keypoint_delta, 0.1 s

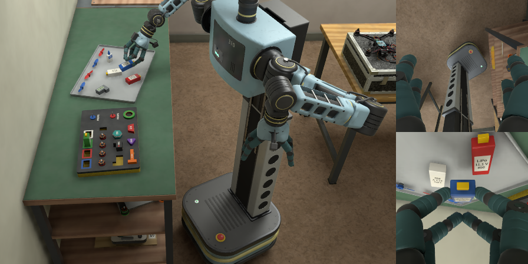R -275 1095 1589, -55 77 -33, 52 1 -85, 26, tips 19 -20 131, 19 22 131, -19 7 127, -19 -7 127. L 224 872 815, 0 100 0, -99 0 15, 112, tips 19 66 131, 19 -66 131, -19 -66 131, -19 66 131. Base. Camera 2046, 2 70 72, 100 -3 0

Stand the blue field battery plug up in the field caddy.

R454457431561527465563526506t500512497i500481494m500498499r500502499 L500500500499500499499500499
